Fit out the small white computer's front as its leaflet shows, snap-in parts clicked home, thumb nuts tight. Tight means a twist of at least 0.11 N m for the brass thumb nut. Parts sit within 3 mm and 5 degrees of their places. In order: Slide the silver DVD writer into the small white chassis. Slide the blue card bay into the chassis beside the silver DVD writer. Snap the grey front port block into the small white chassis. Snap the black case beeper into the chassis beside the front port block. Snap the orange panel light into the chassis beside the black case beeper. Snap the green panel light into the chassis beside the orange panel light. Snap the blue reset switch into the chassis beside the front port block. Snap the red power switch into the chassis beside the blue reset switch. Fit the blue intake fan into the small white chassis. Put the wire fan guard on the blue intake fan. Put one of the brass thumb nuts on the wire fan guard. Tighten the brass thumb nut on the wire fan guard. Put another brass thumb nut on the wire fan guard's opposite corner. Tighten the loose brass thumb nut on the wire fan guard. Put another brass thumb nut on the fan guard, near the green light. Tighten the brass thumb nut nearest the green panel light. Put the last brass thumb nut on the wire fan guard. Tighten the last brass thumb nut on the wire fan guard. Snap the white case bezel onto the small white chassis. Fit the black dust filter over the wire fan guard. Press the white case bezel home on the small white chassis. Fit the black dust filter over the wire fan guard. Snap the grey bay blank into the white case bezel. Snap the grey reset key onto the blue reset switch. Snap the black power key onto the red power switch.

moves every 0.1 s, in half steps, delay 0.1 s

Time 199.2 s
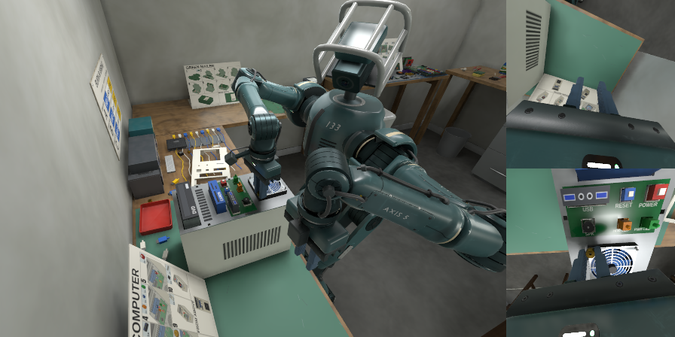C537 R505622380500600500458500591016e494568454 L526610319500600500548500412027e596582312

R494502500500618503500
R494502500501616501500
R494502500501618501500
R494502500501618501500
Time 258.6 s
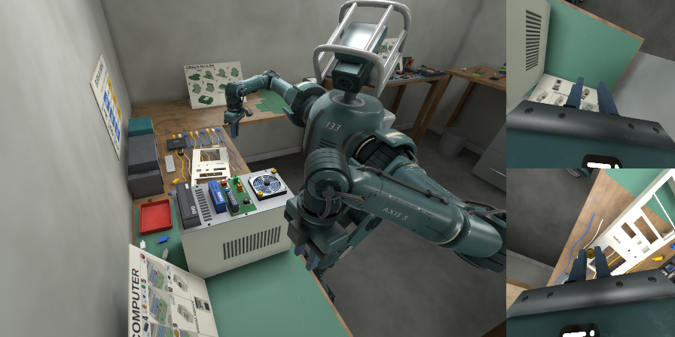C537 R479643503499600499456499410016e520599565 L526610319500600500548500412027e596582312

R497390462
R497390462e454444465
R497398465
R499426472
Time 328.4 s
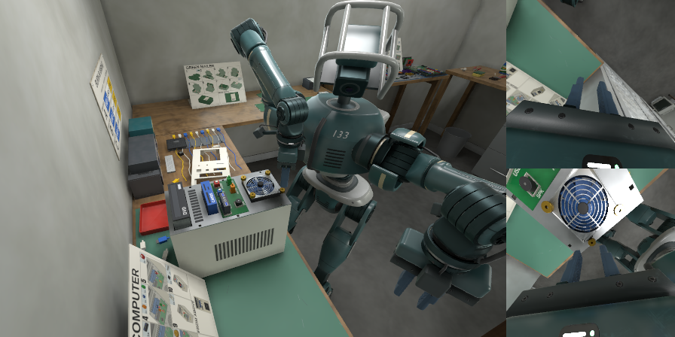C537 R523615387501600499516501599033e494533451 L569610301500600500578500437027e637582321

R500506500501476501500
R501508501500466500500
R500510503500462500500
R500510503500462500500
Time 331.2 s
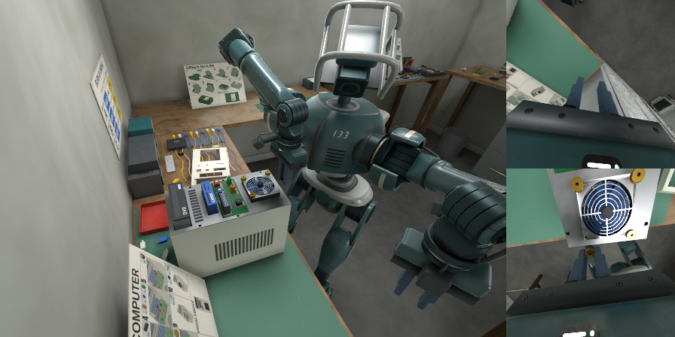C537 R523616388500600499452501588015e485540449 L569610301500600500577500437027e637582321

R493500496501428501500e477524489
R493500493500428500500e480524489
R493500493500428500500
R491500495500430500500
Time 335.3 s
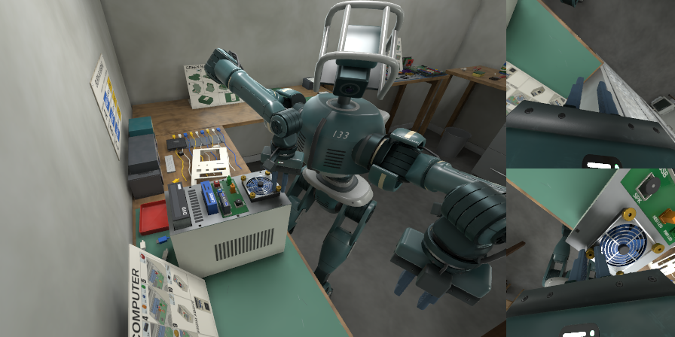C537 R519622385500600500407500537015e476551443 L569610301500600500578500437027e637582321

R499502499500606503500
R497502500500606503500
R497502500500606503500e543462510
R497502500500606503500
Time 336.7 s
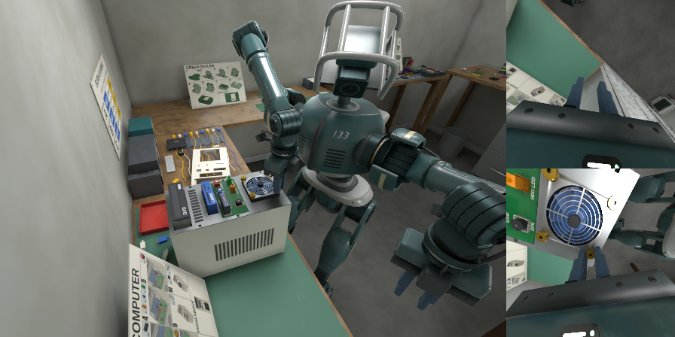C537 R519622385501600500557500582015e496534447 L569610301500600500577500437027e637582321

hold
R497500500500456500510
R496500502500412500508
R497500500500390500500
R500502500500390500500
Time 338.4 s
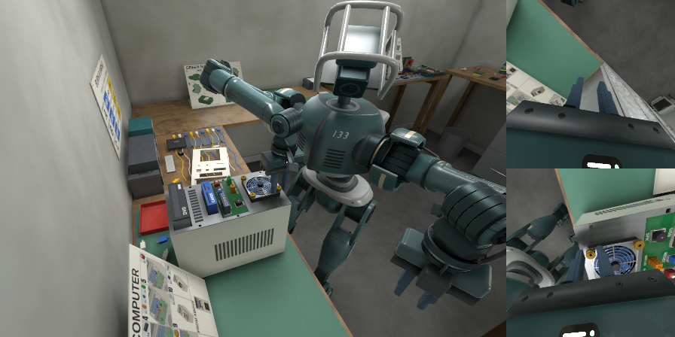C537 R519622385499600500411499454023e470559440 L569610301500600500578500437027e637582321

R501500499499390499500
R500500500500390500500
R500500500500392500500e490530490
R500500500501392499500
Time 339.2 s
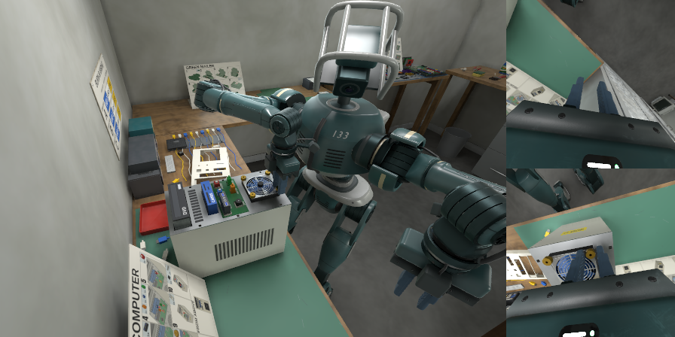C537 R519622385500600500545500411023e465573436 L569610301500600500578500437027e637582321

R500500500500392500500e497522492
R500500500500406500488
R500500500500480500500
R500500500500562500500
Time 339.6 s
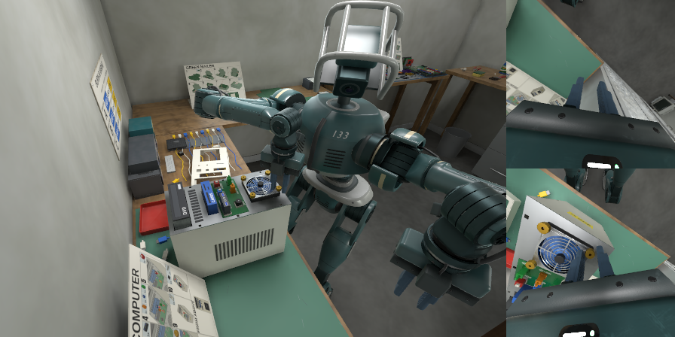C537 R519622385500600500594500465018e464577435 L569610301500600500577500437027e637582321

R501500501500608500500
R501500501500616500500e507468510
R503500500500618500494
R503500500500618500500
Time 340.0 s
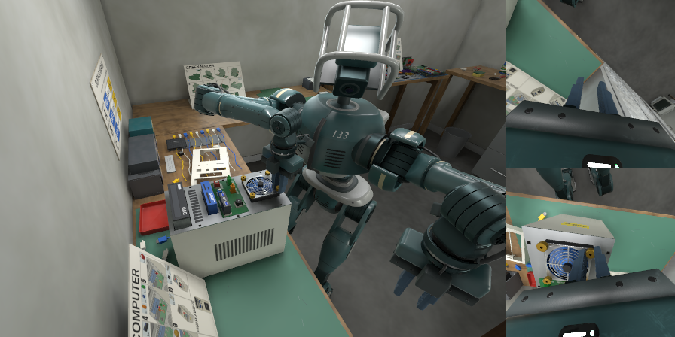C537 R518622385500600500558500419015e465574436 L569610301500600500577500437027e637582321

R503500500500616500500e512464511
R503502500500616500500
R503502500500618500500
R501502499500618500500
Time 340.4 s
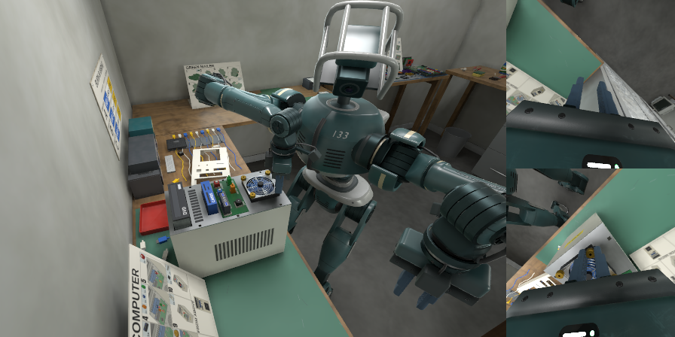C537 R518622385499600500479500402015e467567438 L569610301500600500577500437027e637582321

R501502499500616500500e517462511
R501502499499616501500
R501502499499616501500
R501502499500616500500
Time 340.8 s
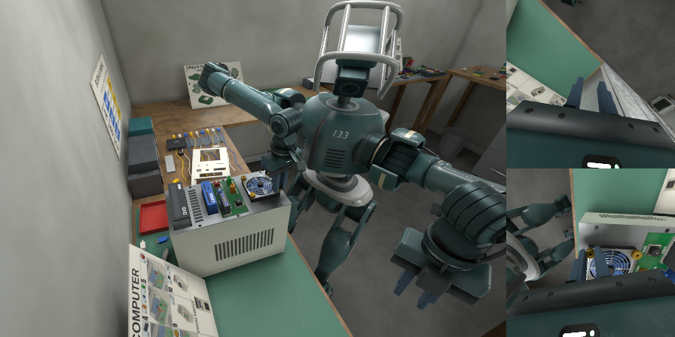C537 R519622385500600500413500450015e470559441 L569610301500600500577500437027e637582321

R500502497500618500500
R499502499499618501500e530458512
R499502499500616503500
R499502499500616503500
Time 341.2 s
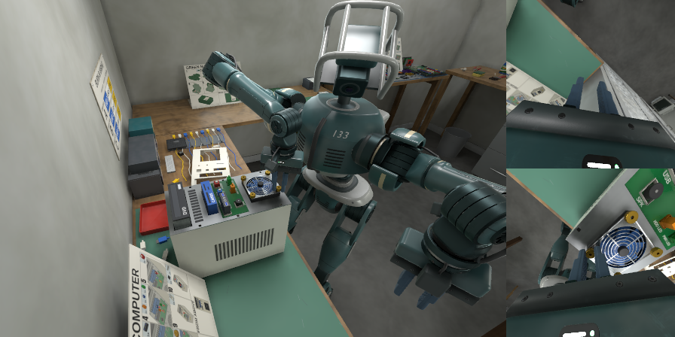C537 R519622385500600500405500531015e474552443 L569610301500600500578500437027e637582321

R499502499500618503500
R497502500499618501500e541458511
R497502500499616501500
R497502500501616501500
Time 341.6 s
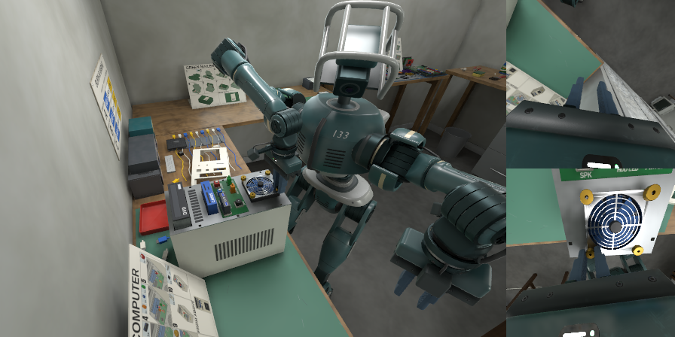C537 R519622385500600500459500591015e482544445 L569610301500600500578500437027e637582321

R497502500501616501500
R496502502500616503500
R496502502500618503500
R496502502500610503500
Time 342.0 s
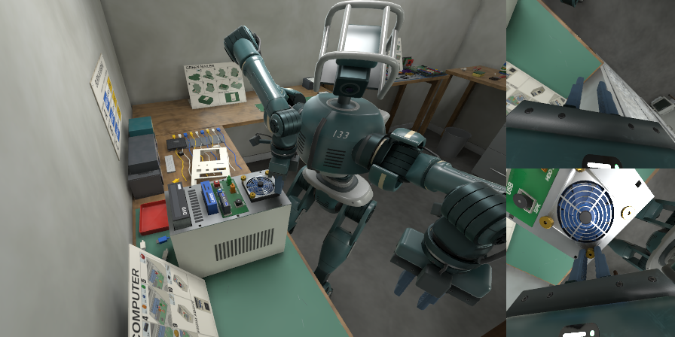C537 R519622385501600500540500592015e491536447 L569610301500600500578500437027e637582321

R496502502501570501500
R496502502501528501500
hold
hold
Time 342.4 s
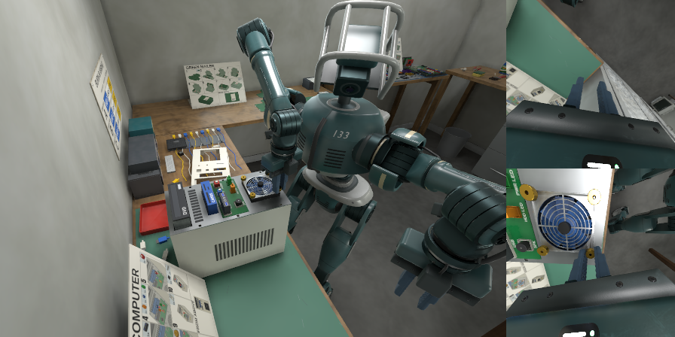C537 R519622385501600500581500559015e499532448 L569610301500600500578500437027e637582321

R500500500500500500500
hold
hold
hold
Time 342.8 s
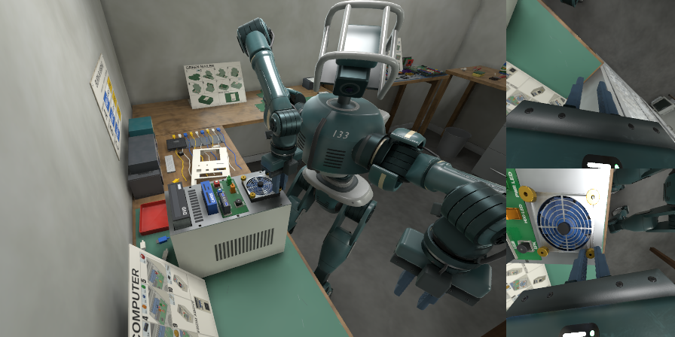C537 R519622385501600500581500558015e499532448 L569610301500600500577500437027e637582321

R497502500501450501510
R496502502501404501508
R496502502500384500500
R499500501501384499500
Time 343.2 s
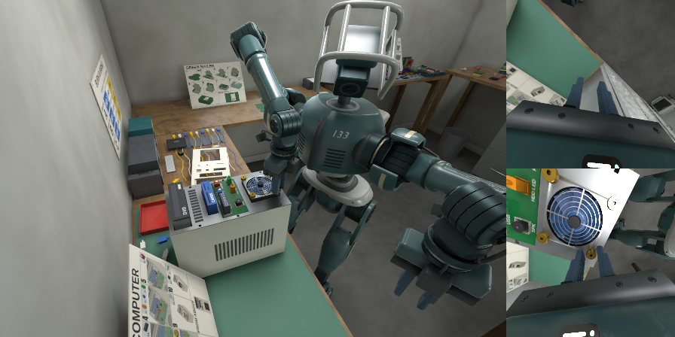C537 R519622385500600500550500587023e494535447 L569610301500600500577500437027e637582321

R503500500501386499500
R501500499500386500500
R500500500500384500500
R500500500500384500500
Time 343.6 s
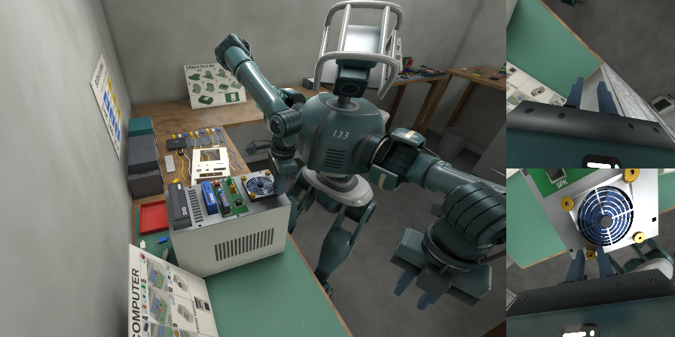C537 R519622385500600500470500595023e483542445 L569610301500600500577500437027e637582321

R500500500501384499500e466536490
R501500501501384499500
R503500500501386499500
R501500499500386497500
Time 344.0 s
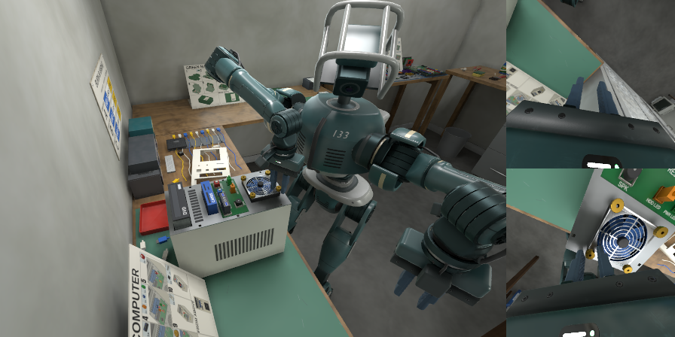C537 R519622385500600501409499542023e476550443 L569610301500600500578500437027e637582321

R501500499499384499500
R500500500500384500500e481532491
R500500500500384500500
R500500500501386499500
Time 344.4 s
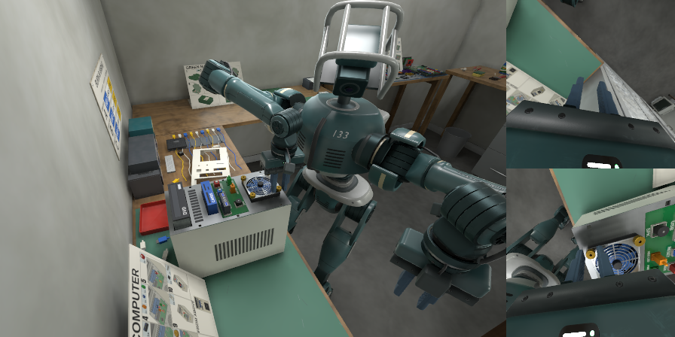C537 R519622385499600500408499462023e470558441 L569610301500600500578500437027e637582321

R500500500501384499500
R500500500500384500500e488530489
R500500500500386500500
R500500500500386500500
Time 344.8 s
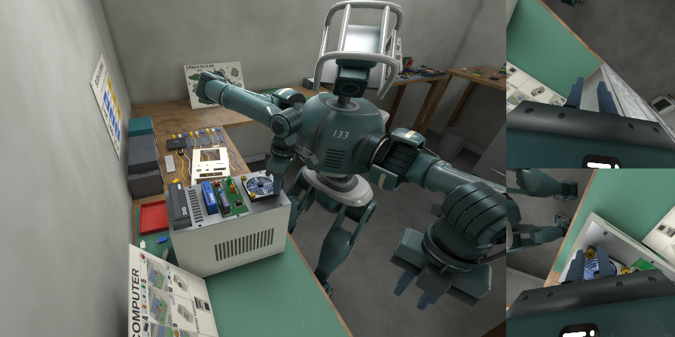C537 R519622385499600500465500406023e467566438 L569610301500600500578500437027e637582321

R500500500500384500500
R500500500500384500500e493528490
R503500500501384499500
R501500499500384500500
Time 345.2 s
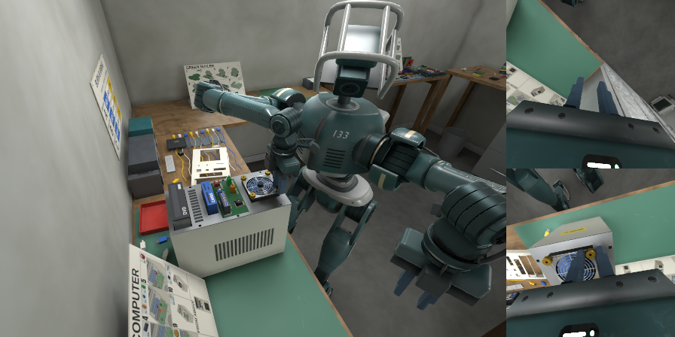C537 R519622385499600500545500411023e465572436 L569610301500600500577500437027e637582321

R500500500500384500500
R500500500500400500488
R500502500500476500500e501500499
R500500500500562500500
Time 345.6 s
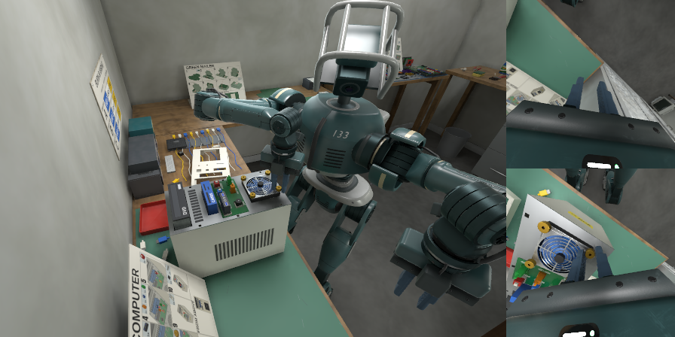C537 R518622385500600500593500464016e464579434 L569610301500600500577500437027e637582321

R501500499500608500500
R501502499500618500500
R501502499500618500494e509466511
R501502499500618500500
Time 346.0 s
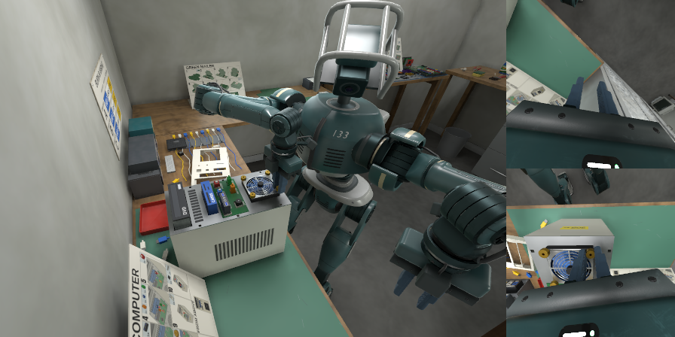C537 R518622385499600500545500411016e464574436 L569610301500600500577500437027e637582321

R501502499500618500500
R500502500500618500500
R500502500500618500500e512464511
R500502500499616501500
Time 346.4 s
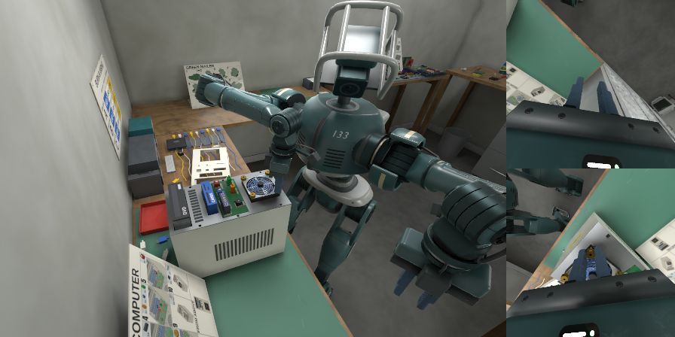C537 R519622385500600500464500407016e466568438 L569610301500600500578500437027e637582321

R500502500499616501500
R500502500500616500500
R500502500500616500500e522462512
R500502500501616501500
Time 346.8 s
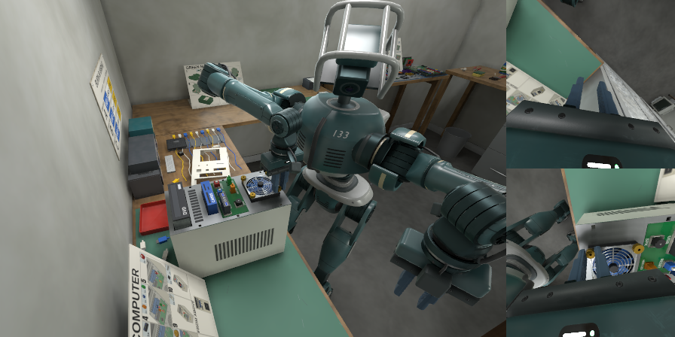C537 R519622385500600500407500464016e469561440 L569610301500600500578500437027e637582321

R500502500501618501500
R500502500500618503500
R500502500499616501500
R499502499499616501500e533458512
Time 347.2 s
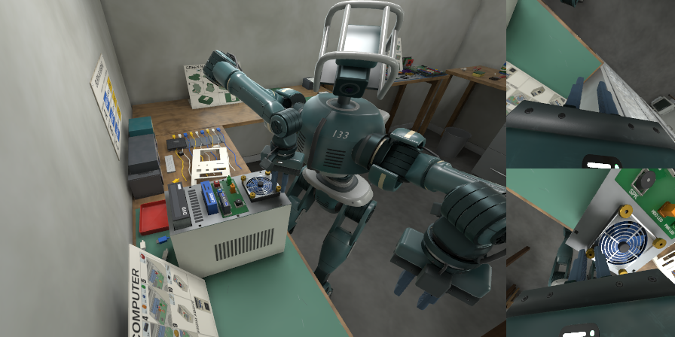C537 R519622385500600500411500545016e474553442 L569610301500600500578500437027e637582321

R499502499501616501500
R497502500501616501500
R497502500500616503500
R497502500500618503500
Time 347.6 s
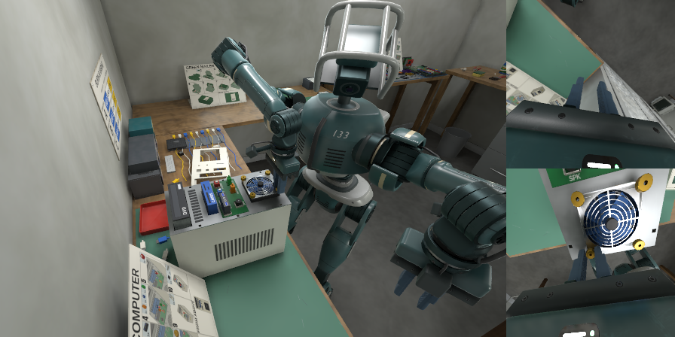C537 R519622385501600500473500596016e481545445 L569610301500600500577500437027e637582321

R497502500500618503500e554458509
R497502500500616503500
R497502500500616503500
R497502500500610503500
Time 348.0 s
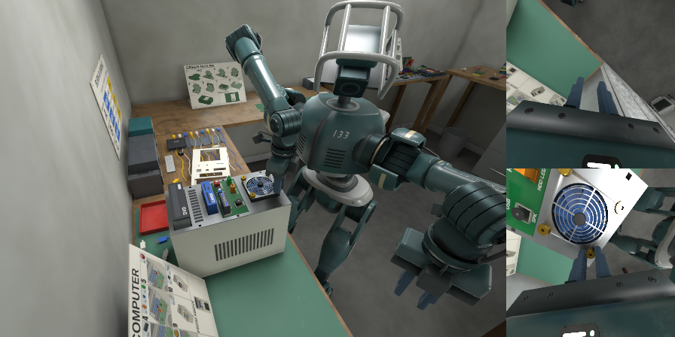C537 R519622385500600500553500585016e491537447 L569610301500600500578500437027e637582321

R497502500499570501500
R497502500499528501500
R497502500500504500500
hold
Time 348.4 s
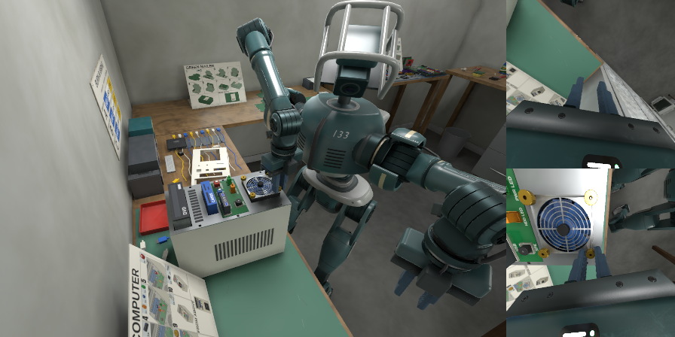C537 R519622385500600499583500555016e499532448 L569610301500600500578500437027e637582321

R500500500500500500500
hold
hold
hold
R497502500501454501510
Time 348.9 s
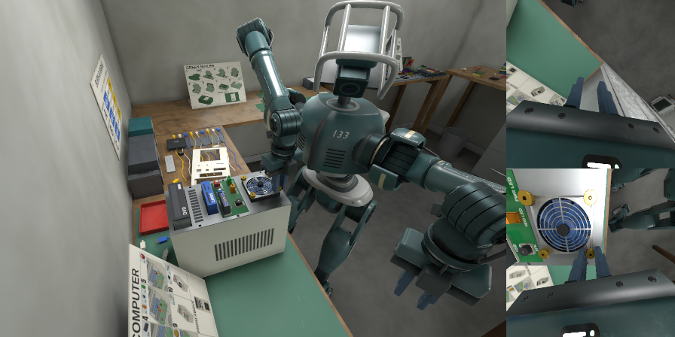C537 R519622385500600500584500555016e499532448 L569610301500600500577500437027e637582321

R497502500501410501507
R497502500501392499500
R500500500501392499500
R501500501500392500500
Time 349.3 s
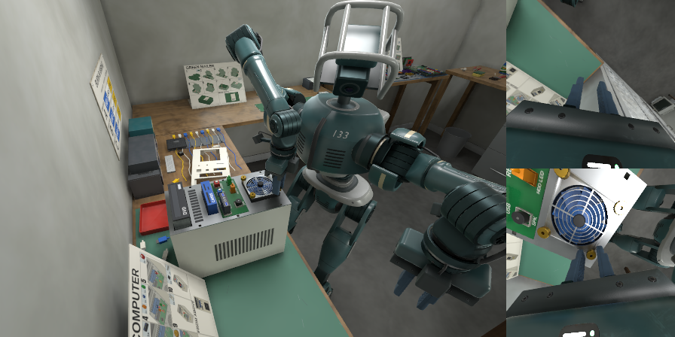C537 R519622385500600500539500592023e491536447 L569610301500600500577500437027e637582321

R501500499499392499500
R501500499501392499500
R500500500501392499500
R500500500500392500500
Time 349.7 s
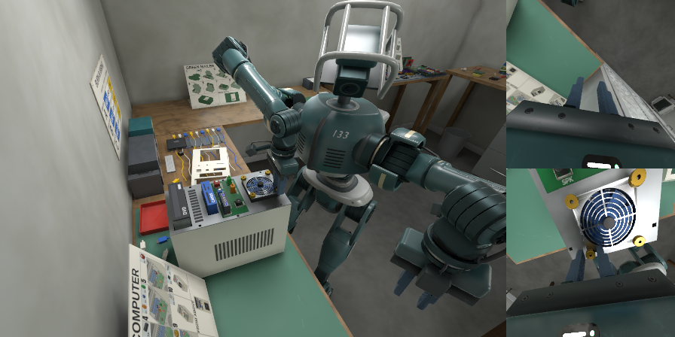C537 R519622385500600501463499593023e481544445 L569610301500600500577500437027e637582321

R500500500499392499500e471532492
R501500499500392500500
R500500500501392499500
R500500500501392499500
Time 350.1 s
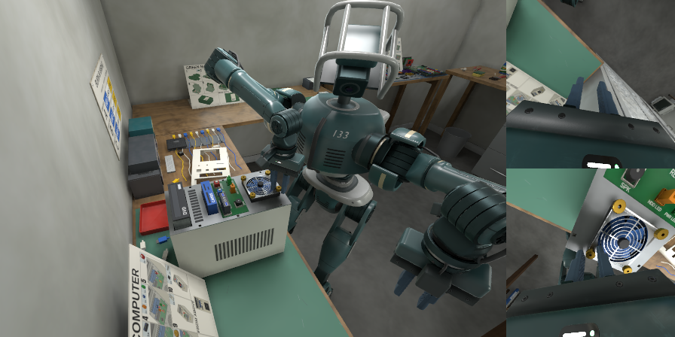C537 R519622385499600500408499540023e475551443 L569610301500600500577500437027e637582321

R500500500500392500500
R500500500500392500500e483530489
R500500500500392500500
R500500500501392499500
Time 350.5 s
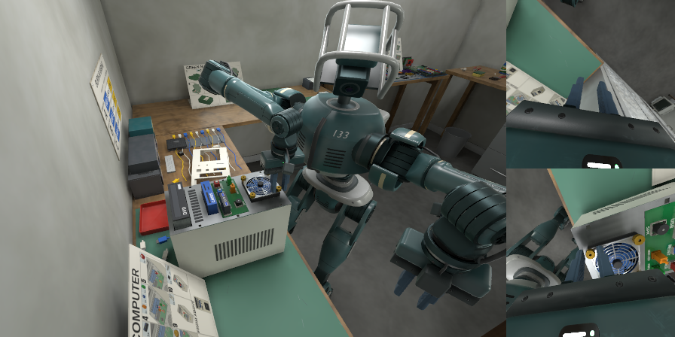C537 R519622385499600500406499465023e470559440 L569610301500600500577500437027e637582321

R500500500501392499500
R501500499500392500500e488530492
R501500499500392500500
R501500501500392500500
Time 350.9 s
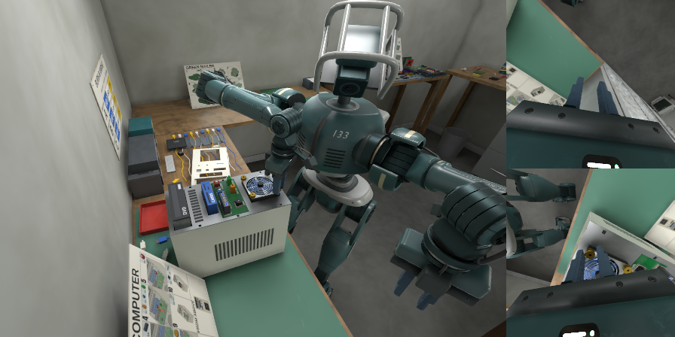C537 R519622385499600500458500409023e467566438 L569610301500600500578500437027e637582321

R500500500501392499500
R500500500501392499500e491526492
R500500500500392500500
R500500500500392500500
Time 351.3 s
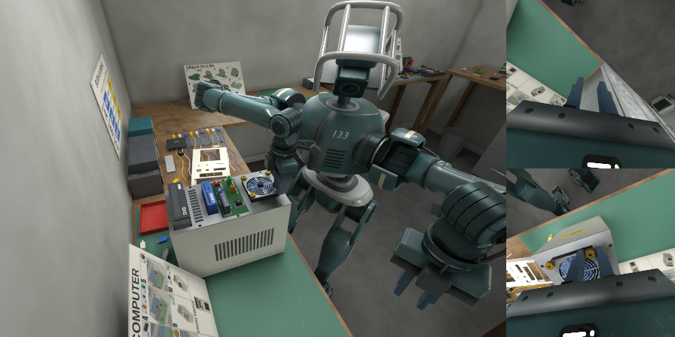C537 R519622385500600500533500406023e465572436 L569610301500600500577500437027e637582321

R500500500500392500500
R501500499500392500500e497522492
R500500500500406500488
R501500501500480500500
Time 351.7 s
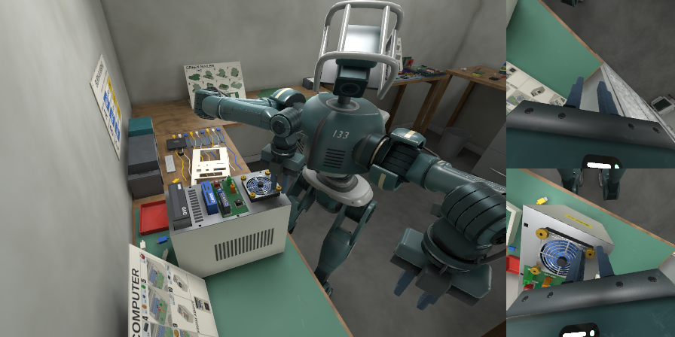C537 R519622385500600500589500455023e464577434 L569610301500600500577500437027e637582321

R500500500500562500500
R503500500500608500500
R503500500500618500500e507468510
R503500500500618500493
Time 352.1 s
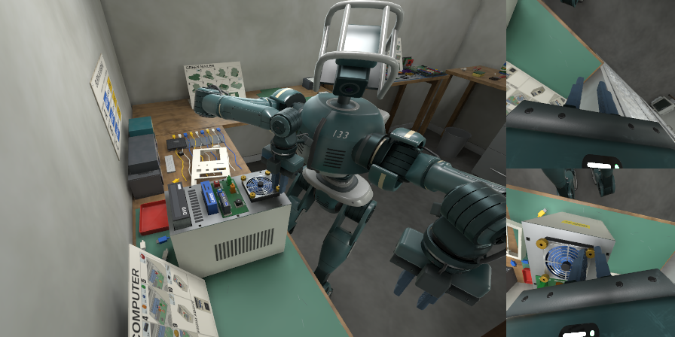C537 R518622385499600500563500423016e464576435 L569610301500600500578500437027e637582321

R503500500500618500500
R501500499500618500504
R501500499500616500500e510464512
R501502499500616500500
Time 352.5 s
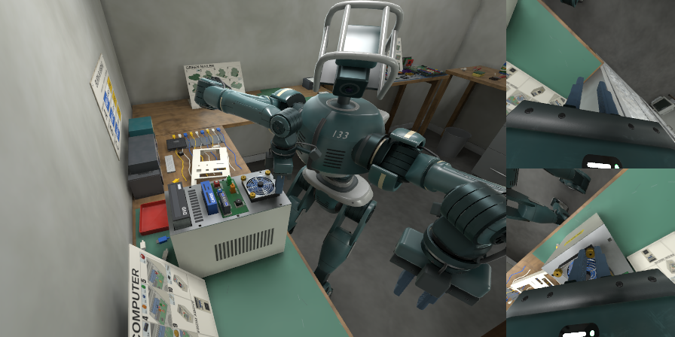C537 R518622385499600500485500401016e466570437 L569610301500600500577500437027e637582321

R501502499500618500500
R501502499499618501500
R501502499499618501500e517460511
R501502499499616501500
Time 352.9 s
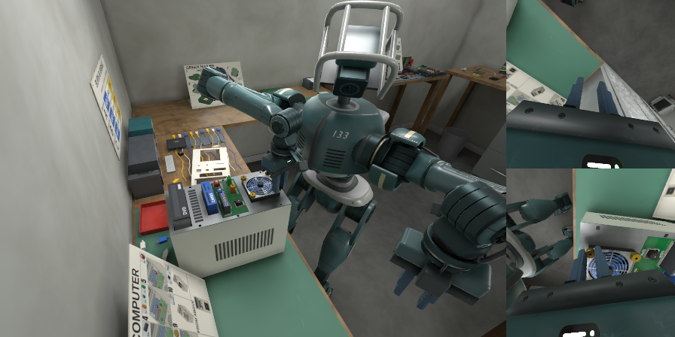C537 R519622385499600501417500445016e468563439 L569610301500600500577500437027e637582321

R501502499499616501500
R500502500499616501500
R499502499500618500500e526460513
R499502499500616500500
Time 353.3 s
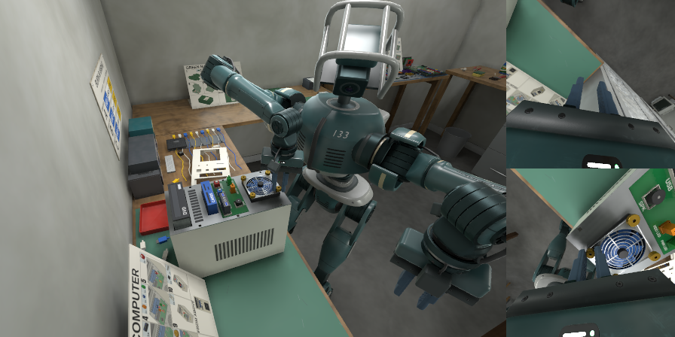C537 R519622385500600500403500524016e472555442 L569610301500600500578500437027e637582321

R499502499500616503500
R499502499500616503500
R499502499500618503500
R497502500499618501500
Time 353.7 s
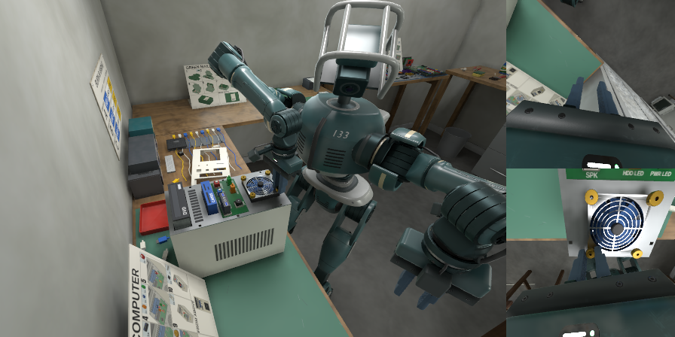C537 R519622385500600500453500588016e478547444 L569610301500600500578500437027e637582321

R497502500499616501500e547458511
R497502500500616503500
R497502500501618501500
R496502502501616501500
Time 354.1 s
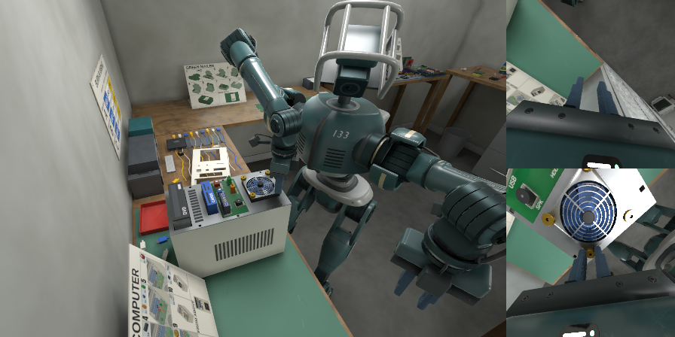C537 R519622385500600500534500594016e487539446 L569610301500600500578500437027e637582321

R496502502500608503500
R496502502500570503500
R496502502501528501500
hold
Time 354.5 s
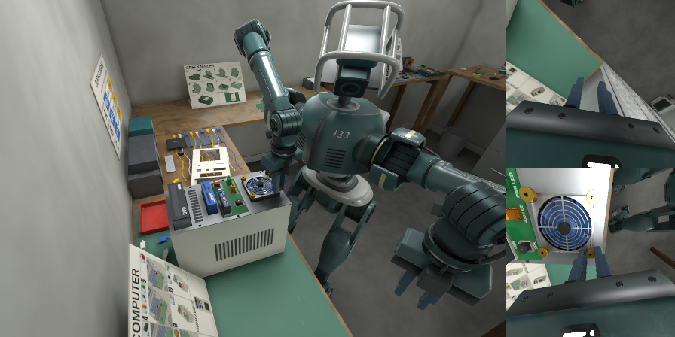C537 R519622385500600500582500557016e497533448 L569610301500600500578500437027e637582321

hold
R500500500500500500500
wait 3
R497500500500456500510
R497502500500412500507
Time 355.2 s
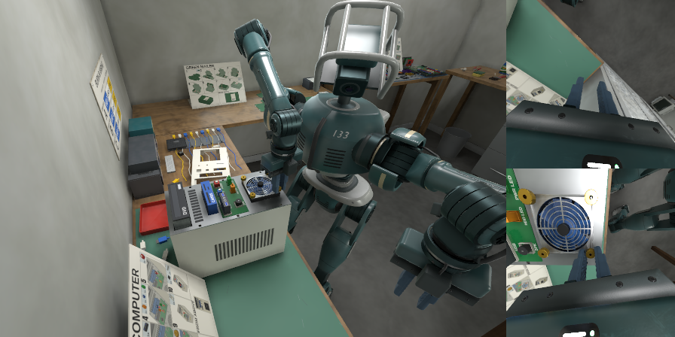C537 R519622385500600500583500556016e497533447 L569610301500600500577500437027e637582321

R497502500500392500500
R500500500500390500500
R501500501500392500500
R501500501500392500500
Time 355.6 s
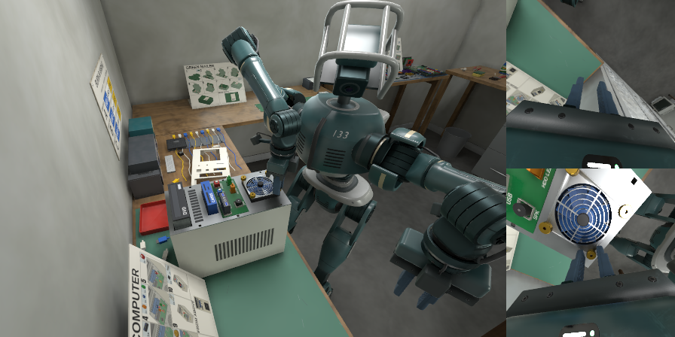C537 R519622385500600500529500596023e487539446 L569610301500600500577500437027e637582321

R500500500501392499500
R501500499501392499500
R501500499500392500500
R500500500500392500500e473532491
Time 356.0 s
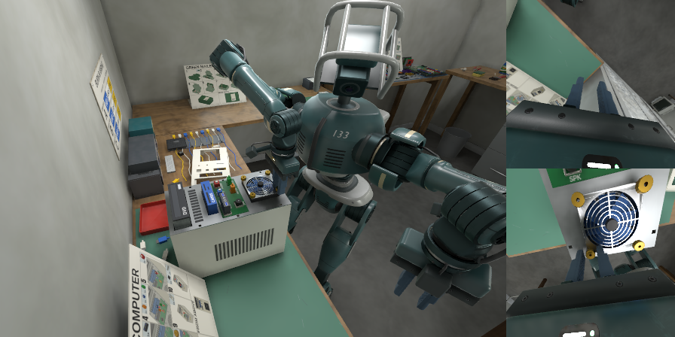C537 R519622385500600500453500588023e478547444 L569610301500600500577500437027e637582321

R500500500500392500500
R500500500501392499500
R501500501501392499500
R500500500500392500500e481532491
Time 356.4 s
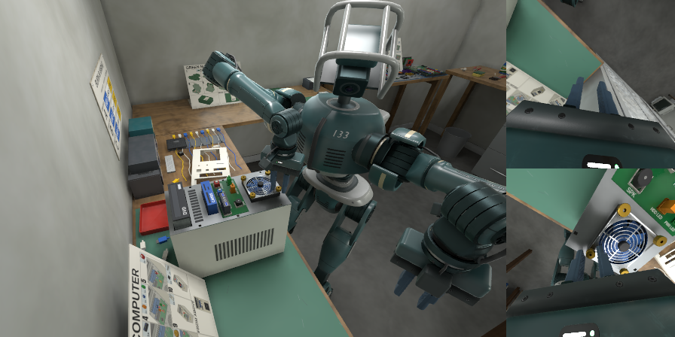C537 R519622385500600500405499531023e473554442 L569610301500600500577500437027e637582321

R500500500500390500500
R500500500500390500500
R501500499501392499500
R501500499501392499500e487530491
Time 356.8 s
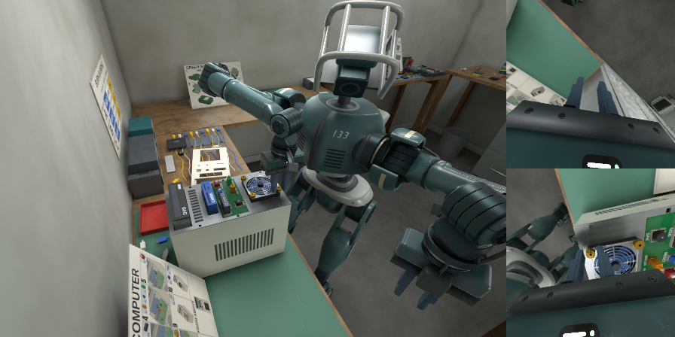C537 R519622385499600500411499454023e469561440 L569610301500600500578500437027e637582321

R501500499501392499500
R500500500500392500500
R500500500499392499500
R500500500500392500500e491526492
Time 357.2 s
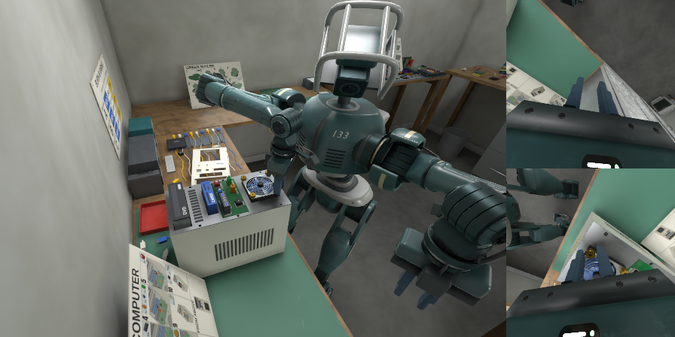C537 R519622385499600500468500405023e466568437 L569610301500600500578500437027e637582321

R500500500500392500500
R501500501500392500500
R500500500501392499500
R500500500500392500500e497522492
